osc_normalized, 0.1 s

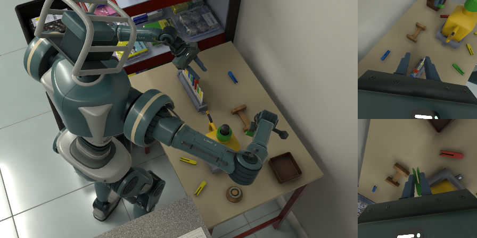R 398 -467 114, 19 13 -97, -90 -38 -23, 15. L 470 -143 206, 9 -70 -71, -98 7 -20, 36. Base. Camera -467 -661 1596, 43 29 -86, 57 -82 1

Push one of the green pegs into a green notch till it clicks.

[0.068, 0.116, 0.053, 0.075, 0.010, 0.004, 1.00, -0.013, -0.032, 0.035, -0.070, -0.019, 0.082, 0.35, 0.000, 0.000, 0.000]
